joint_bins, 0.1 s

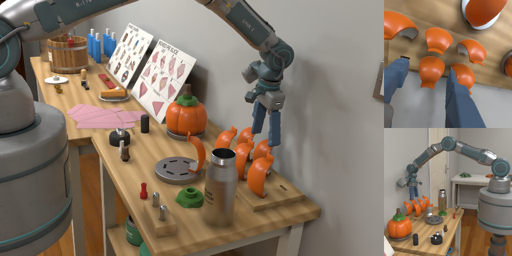R joints -1 62 66 11 53 -9, 728 51 147, -2 15 -99, -6 99 15, 77. Torso joints 312. Base. Camera 129 -902 622, 34 85 -40, 93 -35 5

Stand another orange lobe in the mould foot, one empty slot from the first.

128 128 128 128 128 128 219 128 128 128 128
